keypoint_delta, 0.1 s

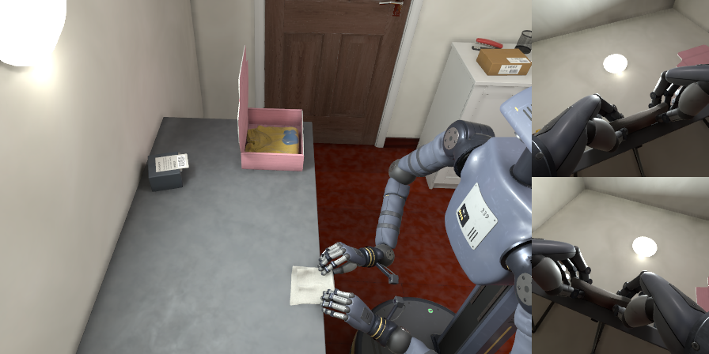R 187 1066 674, -87 30 -39, -34 -94 2, 0, tips 16 40 123, 22 55 125, 4 56 125, -12 49 121, -27 52 110. L 185 1065 592, -83 30 47, 34 94 -1, 0, tips 16 -40 122, 21 -55 125, 4 -55 125, -12 -51 120, -27 -53 109. Base. Camera 1879, 1 70 71, 100 -1 0

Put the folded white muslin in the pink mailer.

R497478501508516499505517499t501514494i499490496m500496498r500499500l500499500 L496478500505513500506522500t501487495i500509497m500505498r500501500 B500500500
